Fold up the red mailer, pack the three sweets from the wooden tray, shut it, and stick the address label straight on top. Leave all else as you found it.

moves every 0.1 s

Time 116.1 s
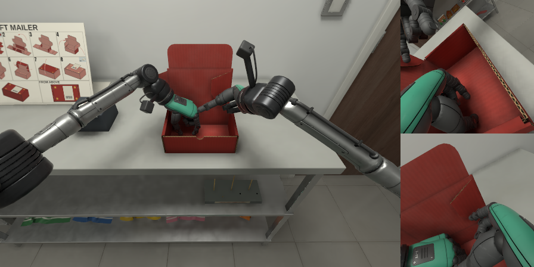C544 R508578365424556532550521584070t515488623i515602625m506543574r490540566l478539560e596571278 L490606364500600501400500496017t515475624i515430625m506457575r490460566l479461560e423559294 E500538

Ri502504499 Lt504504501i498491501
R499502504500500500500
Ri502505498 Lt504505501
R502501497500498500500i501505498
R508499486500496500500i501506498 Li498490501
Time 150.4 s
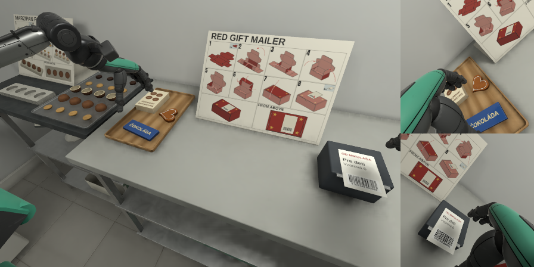C544 R586570299506599513536486592096t515488623i521606624m504606625r487607622l472603603e626540199 L451571365501600500449500414096t515513623i521394624m504394625r488393621l472396602e385532279 E522538

B514531500
B509520500
B504510500
hold
hold
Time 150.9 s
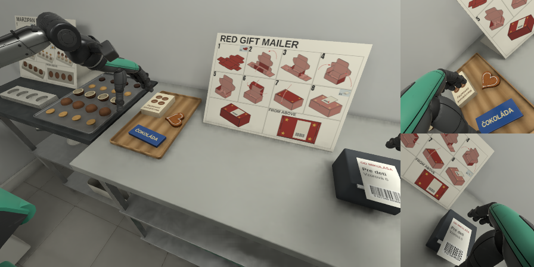C544 R586570299506599513536486592096t515488623i521606624m504606625r487607622l472603603e624541201 L451570365501600500449500414096t515513623i521394624m504394625r488393621l472396602e383532281 E522538

hold
hold
hold
hold
hold
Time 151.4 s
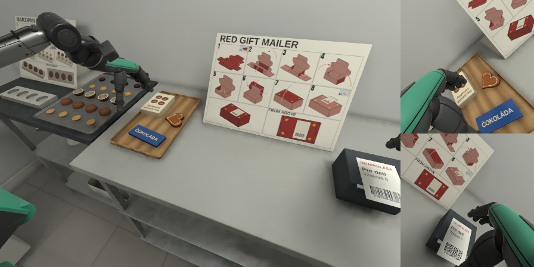C544 R586571299506599513536486592096t515488623i521606624m504606625r487607622l472603603e624540201 L451571365501600500449500414096t515513623i521394624m504394625r488393621l472396602e383532280 E522538

hold
hold
hold
hold
L499521499t500495502i500511502m500506500r500506500l500503502
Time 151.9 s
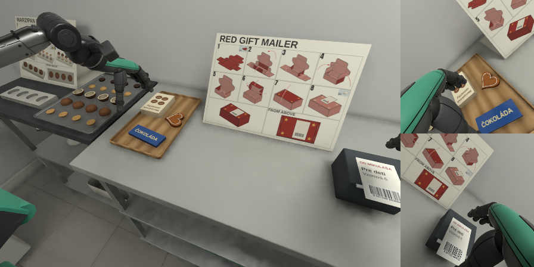C544 R586571299506599513536486592096t515488623i521606624m504606625r487607622l472603603e624540201 L451571366501600500449500414096t515512623i521395624m504394625r488393621l472396602e383532281 E522538

L498542498t500489502i500516502m500511500r500512500l500508504
L497553498t500488501i500514501m500512500r500512500l500508504
L498549499t500489500i500504500m500511500r500511500l500506503
L499532499i500502500m500505500r500506500l501506503
Lm500504500r500504500
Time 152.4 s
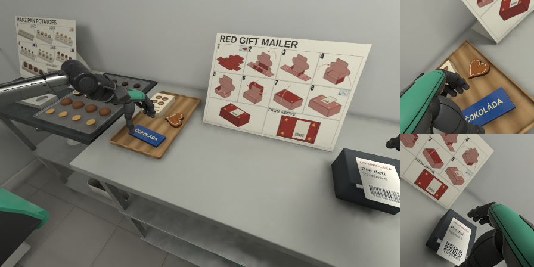C544 R586571299506599513536486592096t515488623i521606624m504606625r487607622l472603603e624540201 L450593365501600500449500414071t516496625i521410626m504409625r488410621l472407608e382533279 E522538

Lt499503499i501500500m500501500
L500499499t500496501i500505500m500504500
L500500499500500501500t500498500i500501500m500501500
L500500500t500495500i500501500m500501500
Lt500488499i500505500m500503500
